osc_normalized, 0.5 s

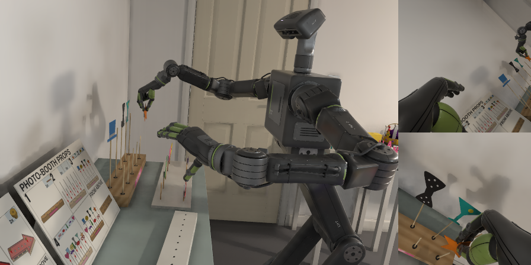R 607 -372 1067, 3 0 -100, 99 -10 3, 0, tips 15 40 124, 24 52 126, 6 52 125, -10 42 56, -22 42 51. L 446 423 1107, 55 -56 -62, -43 44 -79, 96, tips 15 12 123, 21 -106 124, 4 -106 125, -13 -107 122, -28 -104 102. Base. Camera 452 1234 1371, -6 -97 -24, -100 5 8

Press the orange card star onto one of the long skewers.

[0.372, -0.411, 0.353, 0.011, 0.028, -0.046, 1.00, 0.000, 0.000, 0.000, 0.000, 0.000, 0.000, 0.000, 0.000, 0.000, 0.000, 0.000, 0.000, 0.000, 0.000, 0.000, 0.002, -0.001, -0.001, 0.000, 0.000, 0.000, -1.00, 0.000, 0.000, 0.000, 0.000, 0.000, 0.000, 0.000, 0.000, 0.000, 0.000, 0.000, 0.000, 0.000, 0.000, 0.000, 0.000, 0.000, 0.000]
